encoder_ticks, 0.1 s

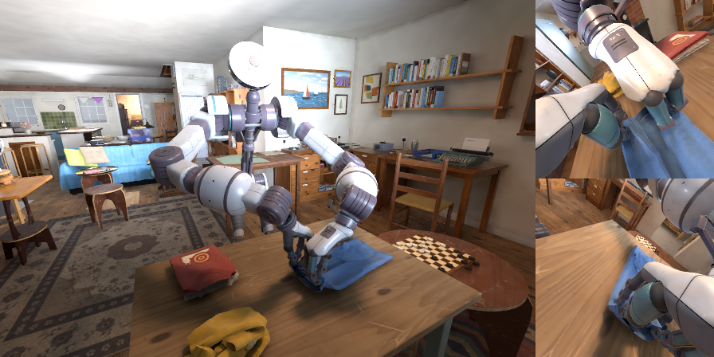R joints 93 29 -83 75 104 -68 -68, 756 -38 829, 2 -7 -100, -26 96 -8, 0, tips 22 54 151, 35 69 154, 6 65 153. L joints 83 22 -61 66 85 -61 -46, 847 -9 831, 1 -6 -100, -26 96 -6, 0, tips 23 -52 151, 30 -72 155, 6 -68 154. Torso joints 472. Base. Camera 1388 -336 1308, -92 30 -27, 31 95 -2
3110,2380,1105,2896,3230,1277,1277,0,22,54,151,35,69,154,6,65,153,2987,2294,1353,2797,3016,1353,1528,0,23,-52,151,30,-72,155,6,-68,154,472,0,0,2048

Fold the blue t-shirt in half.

3110,2380,1105,2896,3231,1277,1277,0,25,81,138,29,46,144,7,57,148,2987,2294,1353,2797,3016,1353,1529,0,26,-80,138,29,-48,144,7,-59,149,472,0,0,2048
